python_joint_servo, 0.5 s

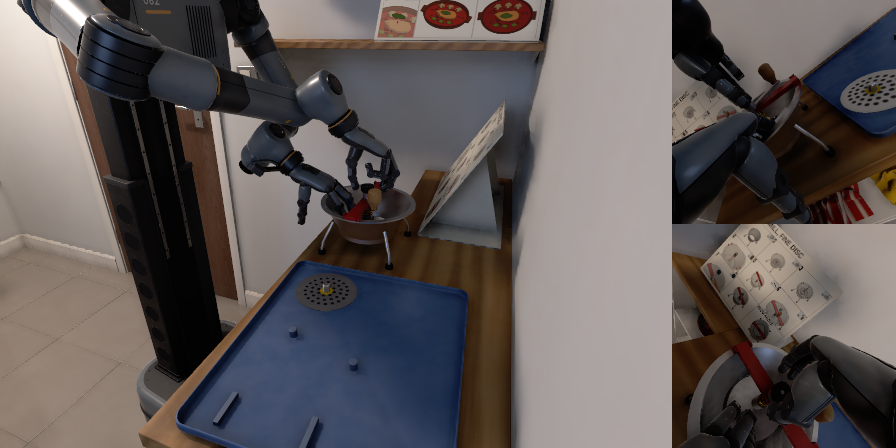R joints 67 32 -89 100 35 -53 69, 538 96 151, -2 0 -100, 84 54 -2, 44, tips 17 16 123, 26 77 125, 6 77 124, -13 40 66. L joints 12 31 -68 108 -25 -82 92, 442 58 57, 17 4 -99, -95 -26 -17, 96, tips 17 13 122, 29 -106 123, 6 -107 124, -18 -107 121. Torso joints 821. Base. Camera 900 -637 467, -47 76 -45, 85 52 -1
right.servo_j([1.177, 0.566, -1.545, 1.749, 0.604, -0.933, 1.197])
right.gripper.move(0.044)
right.move_thumb(0.017, 0.016, 0.123)
right.move_index(0.026, 0.077, 0.125)
right.move_middle(0.006, 0.077, 0.124)
right.move_ring(-0.013, 0.040, 0.066)
left.servo_j([0.208, 0.534, -1.185, 1.889, -0.438, -1.436, 1.607])
left.gripper.move(0.096)
left.move_thumb(0.017, 0.013, 0.122)
left.move_index(0.029, -0.106, 0.123)
left.move_middle(0.006, -0.107, 0.124)
left.move_ring(-0.018, -0.107, 0.121)
torso.move(0.821)
base.move(0.000, 0.000, 0.000)

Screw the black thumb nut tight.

right.servo_j([1.173, 0.577, -1.545, 1.755, 0.604, -0.929, 1.192])
right.gripper.move(0.041)
right.move_thumb(0.017, 0.018, 0.123)
right.move_index(0.026, 0.074, 0.125)
right.move_middle(0.006, 0.075, 0.124)
right.move_ring(-0.013, 0.040, 0.067)
left.servo_j([0.209, 0.532, -1.175, 1.880, -0.401, -1.428, 1.595])
left.move_index(0.029, -0.105, 0.124)
left.move_middle(0.006, -0.102, 0.126)
